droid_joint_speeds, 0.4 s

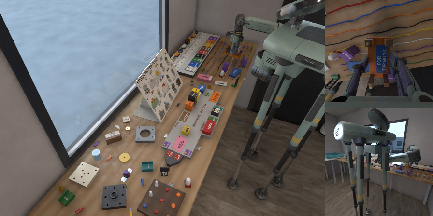R joints 94 105 -72 121 -68 97 24, 558 -194 914, 0 0 -100, 11 -99 0, 51. Torso joints 580. Base. Camera -212 1280 1814, 53 -50 -69, -69 -72 0

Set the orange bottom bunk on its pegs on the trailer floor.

[0.00, 0.00, 0.00, 0.00, 0.00, 0.00, 0.01, 0.64, 0.000, -0.092, 0.163, 0.001]
